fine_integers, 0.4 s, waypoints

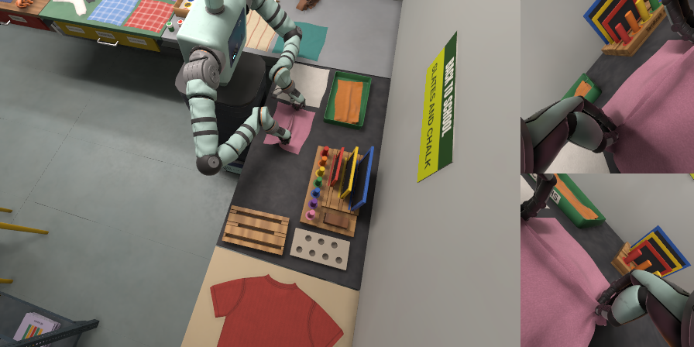R 356 -230 34, 0 0 -100, 100 -2 0, 0, tips 14 32 103, 18 42 103, 3 38 105. L 369 -38 31, -1 0 -100, -100 8 1, 0, tips 14 -33 103, 17 -45 105, 4 -47 104. Base. Camera 467 -766 1049, -16 32 -93, 96 29 -6
35550,-23015,3394,22444,21967,81,0,1391,3167,10326,1787,4248,10343,331,3769,10481,36862,-3753,3138,21299,-23015,-40,15,1363,-3281,10280,1736,-4458,10523,352,-4653,10381,0,0,0

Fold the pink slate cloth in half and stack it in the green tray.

35769,-23043,4224,22444,21973,79,0,1784,6498,8377,1581,2293,9197,520,2509,9648,37002,-3746,4137,21398,-22921,-62,37,1404,-4038,10016,1677,-3608,10188,353,-4462,10288,3,-1,0
